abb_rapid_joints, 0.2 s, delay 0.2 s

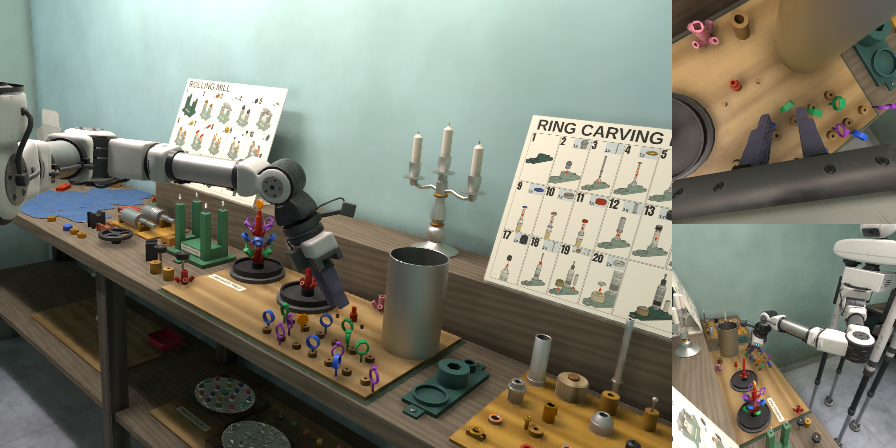R joints -43 86 93 117 102 62 131, 709 -209 80, 23 -41 -88, -48 -83 27, 29. Torso joints 683. Camera -34 -705 461, 80 54 -27, 58 -81 7
MoveAbsJ [-43.1,86.0,93.1,117.0,101.8,61.9,130.9], vmax, fine, tool0;
g_MoveTo 28.8;
Set_torso [682.9];

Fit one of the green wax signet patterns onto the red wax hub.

MoveAbsJ [-43.8,84.4,97.2,122.5,111.3,52.2,149.3], vmax, fine, tool0;
